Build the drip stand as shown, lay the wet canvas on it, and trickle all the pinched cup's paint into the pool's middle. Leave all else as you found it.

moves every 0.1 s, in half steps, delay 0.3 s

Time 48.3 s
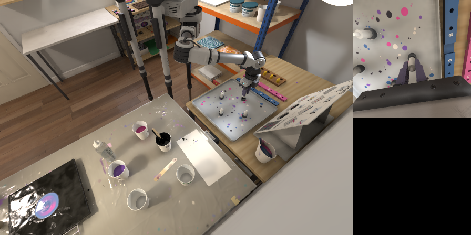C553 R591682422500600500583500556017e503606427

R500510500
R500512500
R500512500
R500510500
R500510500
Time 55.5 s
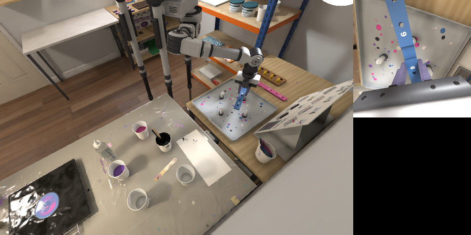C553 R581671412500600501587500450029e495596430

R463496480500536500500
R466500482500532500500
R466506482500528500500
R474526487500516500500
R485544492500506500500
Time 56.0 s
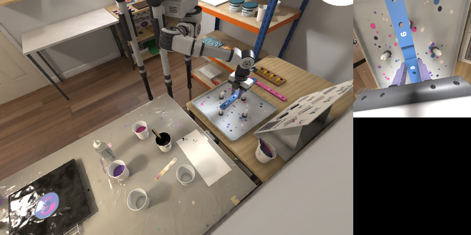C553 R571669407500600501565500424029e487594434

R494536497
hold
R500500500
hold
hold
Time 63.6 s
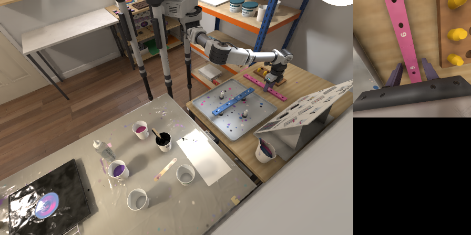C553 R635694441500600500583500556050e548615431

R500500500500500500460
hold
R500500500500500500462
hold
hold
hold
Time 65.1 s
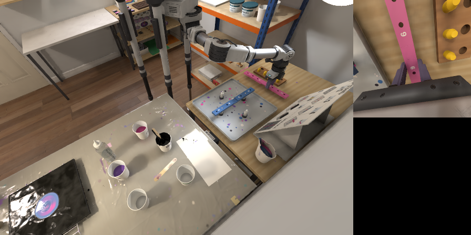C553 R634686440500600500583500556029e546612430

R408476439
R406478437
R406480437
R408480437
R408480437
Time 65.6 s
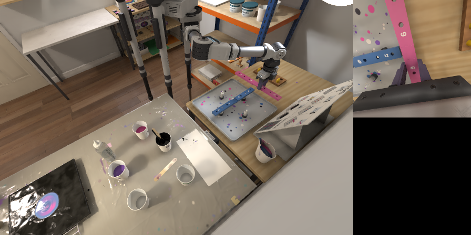C553 R611675425500600500583500556029e525605427

R408482437
R408488437
R414498442
R443524461
R474546481
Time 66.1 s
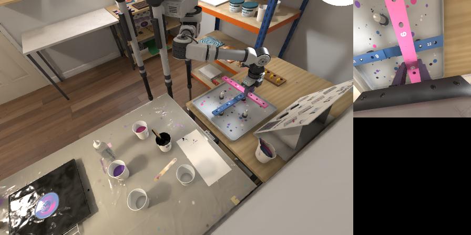C553 R586670409500600500583500556029e501602428

R493536495
R498514498
hold
hold
hold
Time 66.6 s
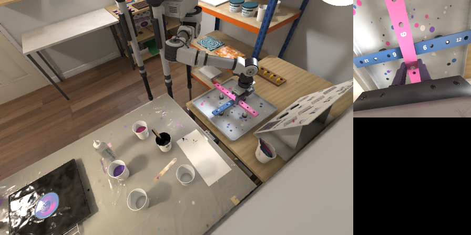C553 R576677402500600500583500556029e491605430

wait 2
R502500500
R502504500
R502508500
R502510500
R500510500
R500510500
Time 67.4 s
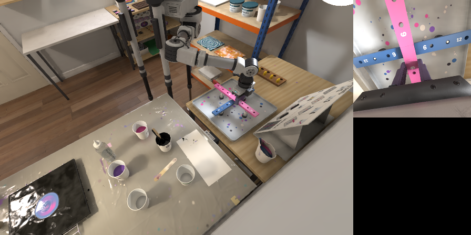C553 R576677402500600500583500556029e491605430

R500508500
R500508500
R498510500
R500510500
R500500500
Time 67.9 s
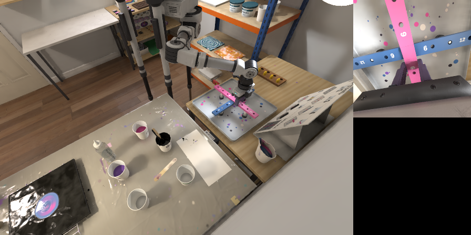C553 R576680402500600500583500556029e492607429

hold
hold
hold
hold
hold
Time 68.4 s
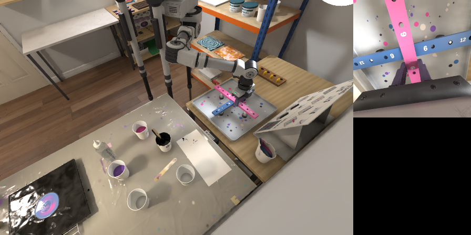C553 R576680402500600500583500556029e492607429

hold
hold
hold
R498498500500498500500
R498496498
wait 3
R500502500
R500506500
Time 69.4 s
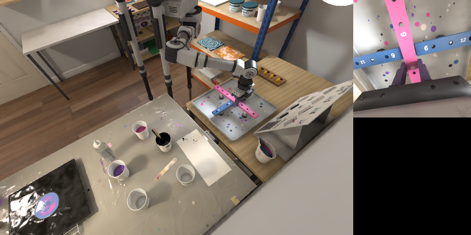C553 R576680402500600500583500556029e491607429

R500508502
R500510502
R500512502
R500500500
hold
hold
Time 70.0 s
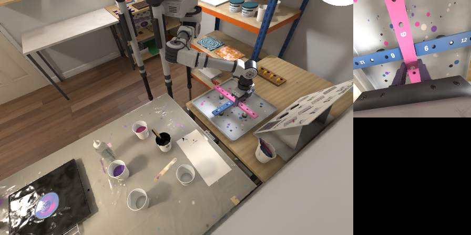C553 R576680402499600500583500557029e492607429

hold
hold
hold
hold
hold
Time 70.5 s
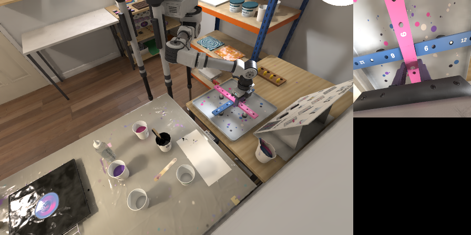C553 R576680402500600500583500556029e492607429

hold
hold
R500498502502502500500
R500496502
hold
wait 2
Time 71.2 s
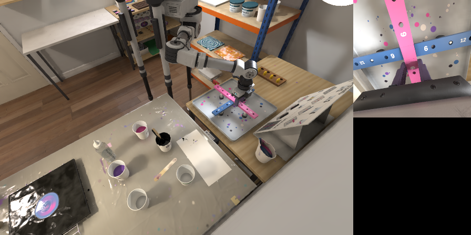C553 R576680402500600501583500556029e492607429

R500502502
R500506502
R500508500
R500510500
R500512502
R500500500
hold
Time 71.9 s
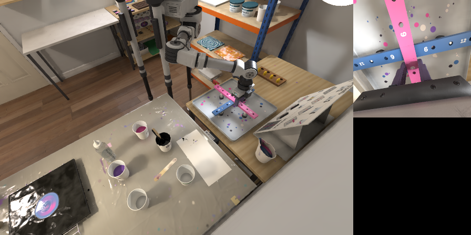C553 R576680402500600501583500556029e492607429

hold
hold
hold
hold
hold
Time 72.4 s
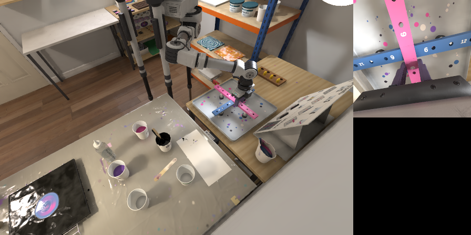C553 R576680402500600501583500556029e492607429

hold
hold
hold
R502500498
hold
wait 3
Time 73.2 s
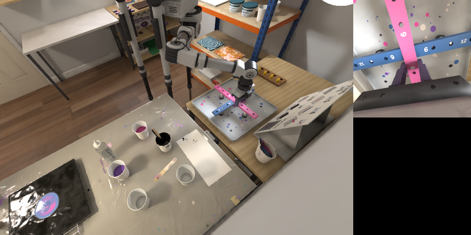C553 R576680402500600501583500556029e492607429

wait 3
R500500500
R500504500
R498506500
R498506500498500500500
R500504500
hold
hold
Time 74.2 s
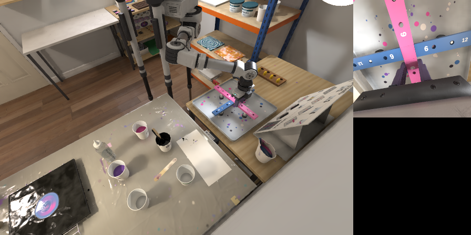C553 R576681402500600500583500556029e492608429

hold
hold
hold
hold
R500504500502500500517
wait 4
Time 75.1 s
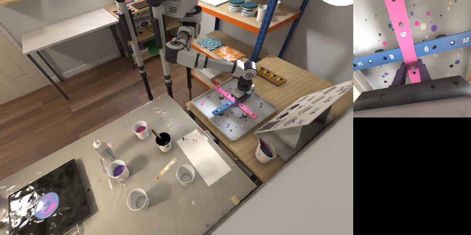C553 R576682402501600500583500556029e491608429

hold
R500484502
R502458504
R518446518500500500492
R545458543
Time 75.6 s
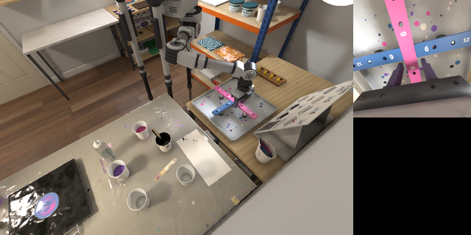C553 R576682402500600500583500556046e492608429

R570478562
R579496569
R579504571
R577506571
R577506571500500500500
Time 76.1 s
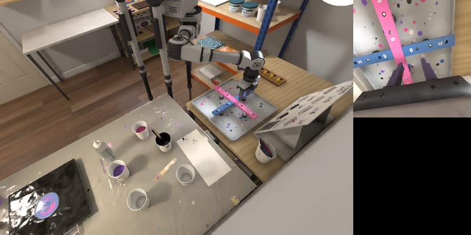C553 R585672409500600500583500556039e497603429

R579506571
R579506569
R579506569
R579506571
R579504571
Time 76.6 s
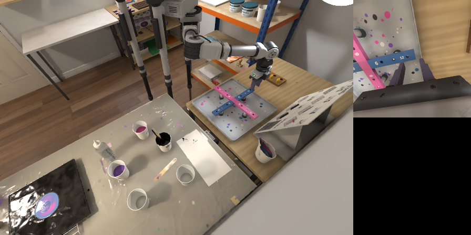C553 R606674428500600500583500556038e517603427

R577504571
R577506571502500500500
R579506571
R579508571
R568512560
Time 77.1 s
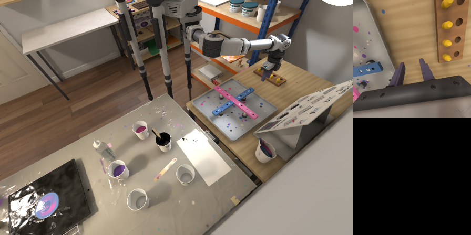C553 R627675446500600500583500556038e540604429

R548520545
R527520527
R513510510
R504502502
hold
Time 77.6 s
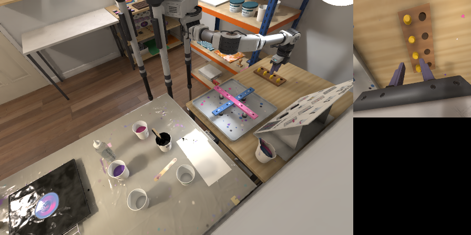C553 R646678462500600501583500556038e560607437

hold
hold
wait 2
R500518500
R500538500498498502500
R498550500
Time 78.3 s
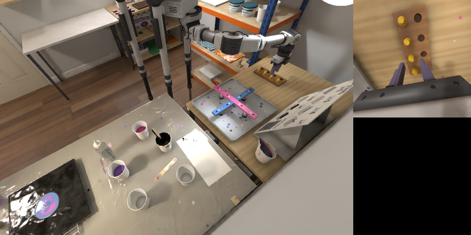C553 R648680464500600501583499556038e562608438

R498544500
R500526500
hold
R500502500
R500500500500500500462
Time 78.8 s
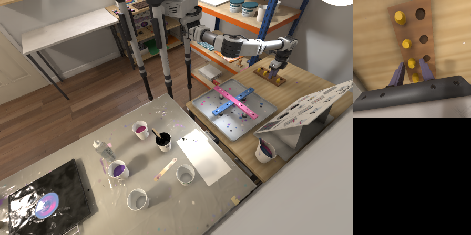C553 R647688464499600500583501557038e563612438

hold
hold
hold
hold
hold
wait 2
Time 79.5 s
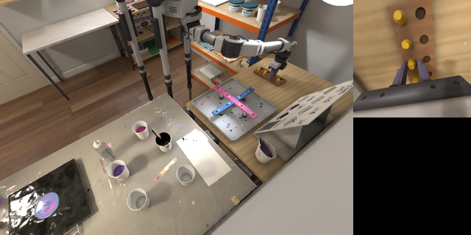C553 R647689464499600500583501556020e563613438

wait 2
R500470500
R494440497
R469430478
R444440456
R425460443500500500500
R416476438
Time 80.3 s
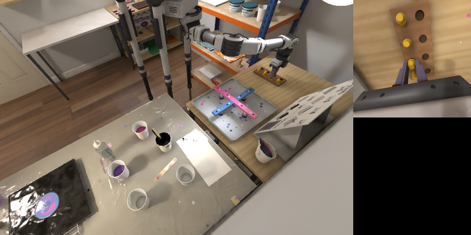C553 R647683464499600500583501556019e562610438

R411486434500500500500
R411490432
R411490432
R411490434
R411490434
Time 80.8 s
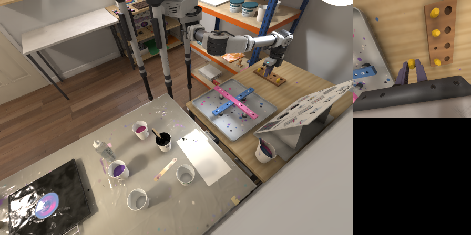C553 R628673449500600500583500556019e540603430

R413488434
R413488434
R411490434
R411490432
R411490432
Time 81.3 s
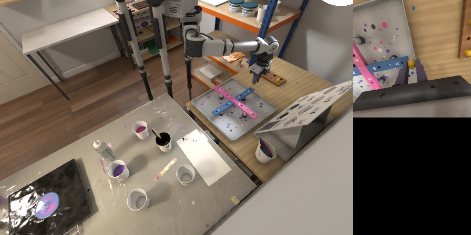C553 R604670432500600500583500556019e514601427

R411488434
R411488434
R413490434
R413490434
R411490432
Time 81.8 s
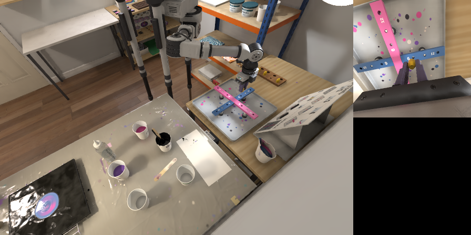C553 R580668415500600500582500557019e492600431

R411490434498500498500
R413498434
R420510439
R447532460
R476548483
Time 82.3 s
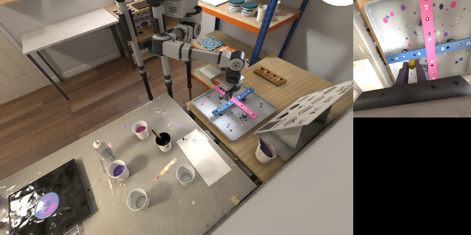C553 R556665398500600500582500557019e475601437

R495536495
R500512498
hold
hold
hold
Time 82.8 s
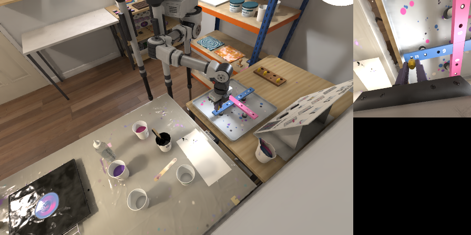C553 R544672389500600500582500557019e469606439

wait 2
R500502500
R498506502
R497510504
R497510504
R498510502
R500508500
R500508500
